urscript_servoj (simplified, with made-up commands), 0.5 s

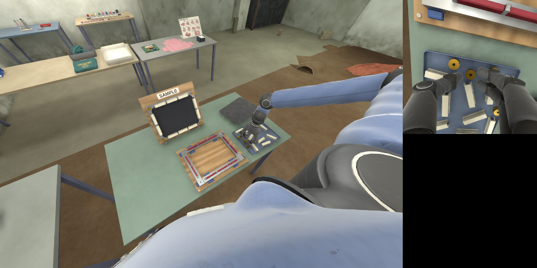R joints 85 78 -120 111 -55 -14 103, 521 -578 42, 4 1 -100, 96 27 4, 29, tips 0 -27 177, 15 25 178, -15 25 178. Torso joints 914. Base. Camera 123 -40 872, 56 -23 -80, -39 -92 0
servoj([1.4794, 1.3695, -2.0969, 1.9344, -0.9571, -0.2421, 1.7901])
rq_move(206)
set_thumb([0.000, -0.027, 0.177])
set_index([0.015, 0.025, 0.178])
set_middle([-0.015, 0.025, 0.178])
set_torso([0.914])
set_base([0.000, 0.000, 0.0000])

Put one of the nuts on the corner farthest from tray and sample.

servoj([1.4843, 1.3527, -2.1404, 1.9172, -0.9133, -0.2425, 1.7884])
rq_move(228)
set_thumb([0.000, -0.020, 0.177])
set_index([0.015, 0.018, 0.178])
set_middle([-0.015, 0.017, 0.178])
set_torso([0.913])
set_base([0.000, 0.000, 0.0004])
